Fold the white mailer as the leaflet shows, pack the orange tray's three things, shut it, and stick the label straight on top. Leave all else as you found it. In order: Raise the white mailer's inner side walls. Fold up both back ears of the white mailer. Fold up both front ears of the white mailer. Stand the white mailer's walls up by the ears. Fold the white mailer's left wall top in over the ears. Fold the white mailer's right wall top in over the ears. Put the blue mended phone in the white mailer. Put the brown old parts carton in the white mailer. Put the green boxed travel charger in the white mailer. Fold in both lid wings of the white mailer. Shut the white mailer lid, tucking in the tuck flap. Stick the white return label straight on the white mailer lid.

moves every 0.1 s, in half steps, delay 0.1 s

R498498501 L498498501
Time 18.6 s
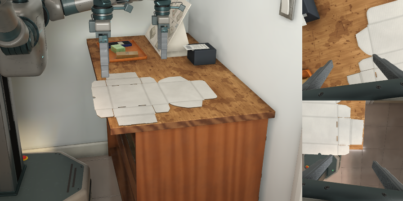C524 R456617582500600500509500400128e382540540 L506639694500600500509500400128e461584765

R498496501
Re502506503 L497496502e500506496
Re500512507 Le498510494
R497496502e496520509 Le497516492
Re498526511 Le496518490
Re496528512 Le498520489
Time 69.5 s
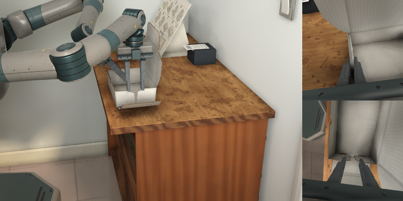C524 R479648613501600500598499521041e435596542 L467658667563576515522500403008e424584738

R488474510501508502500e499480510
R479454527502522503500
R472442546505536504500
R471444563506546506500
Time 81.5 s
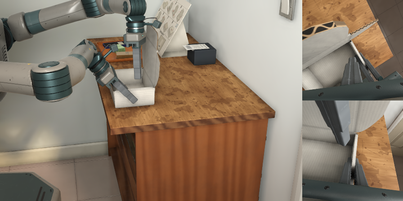C524 R479659612564576514521500402008e425601519 L482641616503599484478485403000e433586698

L504554476498508497500
L501556494
L499554503
L499552503
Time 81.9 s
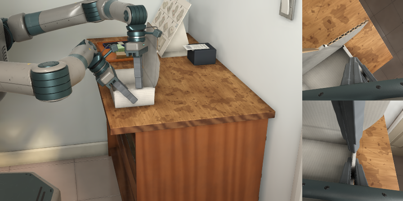C524 R479659612564576513521500402008e425602519 L483646613505598483475484405000e434589696

hold
hold
hold
hold
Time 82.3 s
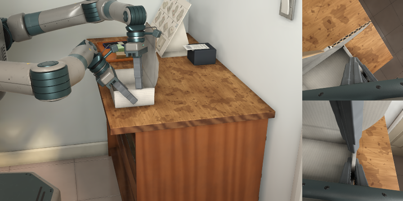C524 R479659612563576513521500402009e425602519 L483647613505598482475483405000e435590697

hold
R500500500501500502508 L499550503
L499554503
hold
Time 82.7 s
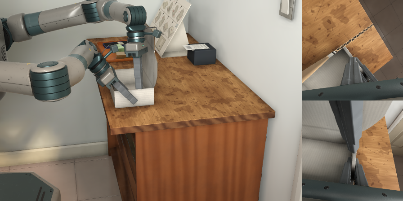C524 R479660611563576514521500402009e425602519 L483647613505598481475483405000e435591697

L499556503
hold
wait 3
R500500500500500500513 L498528501
L499500503e496490490
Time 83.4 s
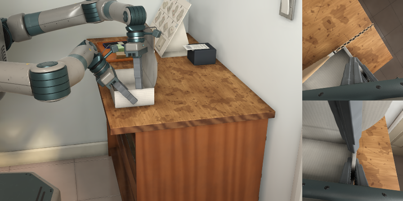C524 R479660612563576514521500402009e425602519 L483647613505598481475483405000e435591697

L493470512
L483446525
R497494502 L466432555
R493488504 L449438584502498499500
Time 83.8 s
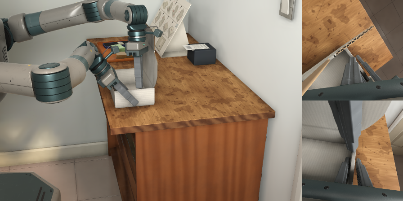C524 R479660611563577514521500402022e425602519 L482643615503599483475485404000e433586699

R487470501 L443460612503494501500e481474616
R481446500 L443480626504490502500e479482623
R472416494 L446490634505488504500e472486624
R467398490498498501500 L445494637508488505500
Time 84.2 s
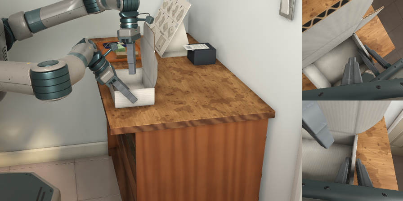C524 R477655611563576514521500402022e423598518 L474637632505599485478486403000e430582719

R471402485497486502500 L447494640508486505500
R481420481493472504500 L449496639508486505500
R492442477492460505500e454476451 L452498640508486505500
R498454475492454505500 L453498639508486505500e450500608
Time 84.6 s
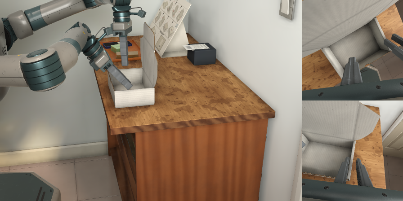C524 R473640609561578517529499404022e418590512 L466636653504599488485489402000e423581738

R502462473492450505500 L459500640508486505500e444502606
R502462473492450505500 L464502641507486503510e441508604
R503466472492450505500 L473506643505488504508e438516601
R503466472492450505500 L480508643504488502508
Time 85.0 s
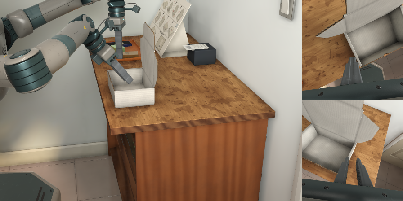C524 R474634604552581529554496416022e411589505 L459636675503600492493492401007e413582755

R503466472492450505500 L484508646504488502500
R503464472492450505500 L484508646504486502515
R502464473490450506500 L484508646504486502500
R502464473490450506500 L484508646504486502507e428522577
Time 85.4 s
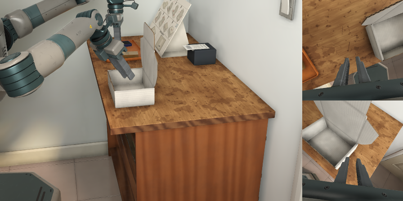C524 R475629600540584537575494434022e408590502 L457638698503600494500494400021e402586770

R502466473489450505500 L484508643503486501500
R503468472490450504500 L484508643503488501508
R509470473492450505500 L484508643503488501500
R516474473492450505504 L485508644504486502507
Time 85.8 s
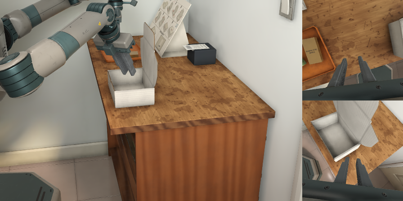C524 R475624596528587541588494454022e408590502 L455639718502600495506495400036e393589779

R524478478490450506500 L484508646504486502500e436526548
R529482479490450506509 L485508644504486502507e435520544
R532482480490450506500 L483508644504486502500
R534482479492450505514 L484508643503486501508
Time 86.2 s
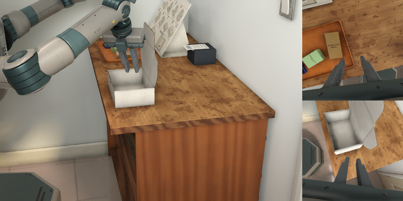C524 R479620592511590542599496484022e415589509 L452641744501600496515496401050e379594790

R534482479490452504500 L484508643503486501500
R530484481490454504505 L484508643503488501507
R525488484492462503500e537482562 L484506643506488501500
R519490488494470502503 L483506644506488501508e463510516
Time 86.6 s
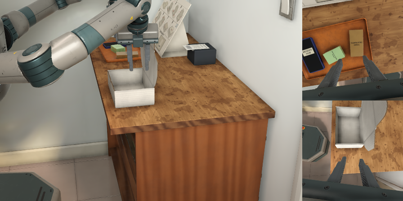C524 R484618589499592540600498507041e420588517 L450642764501600497521497402065e372597794

R511494491497482502500 L484508643506486501500
L484510638503486501507
L483526627503486501500
L484538612503488501503
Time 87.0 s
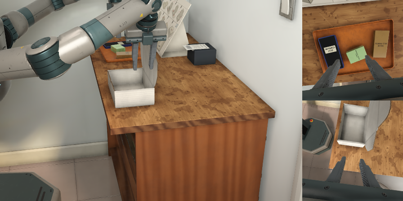C524 R487617587492593537598500521044e424586523 L448644790500600498529498404080e365600797

L487546587503490501500
L489542561504492500500
L493528533
hold
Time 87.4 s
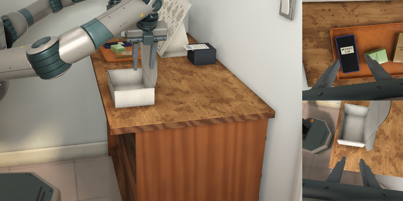C524 R487617588492593537598500521044e424586523 L446651804500600499534499406083e362603798

hold
hold
L499498498500500500500
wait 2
L501520502
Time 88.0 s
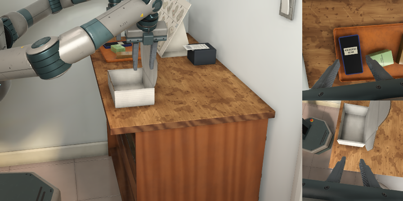C524 R487617587492593537598500521044e424586523 L445653805500600500535500406083e362603798

L503542505
L503558508
L500558504
L499540503
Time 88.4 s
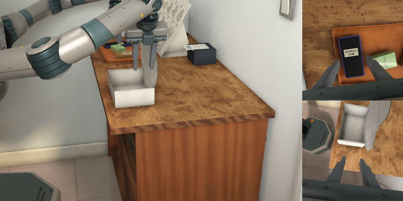C524 R487617587492593537598500521044e424586523 L446659806500600500535500406083e362606798

L497520502e500500500
hold
hold
hold
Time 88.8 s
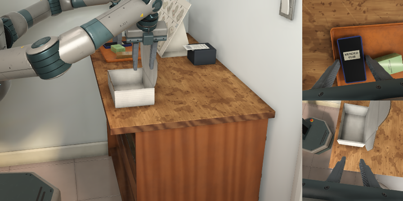C524 R487617587492593537598500521044e424586523 L446663806500600500535500406083e361606798

L498500501500498500484
hold
L497498499
L497498499500500500500
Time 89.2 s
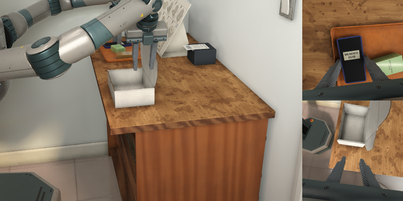C524 R487617587492593537598500521044e424586523 L446663807500600500535500406071e361605798

L497498499500500500494
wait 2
L497474495500508500500
L499448487500516500500
L500420462500526500500
L499406435500532500500
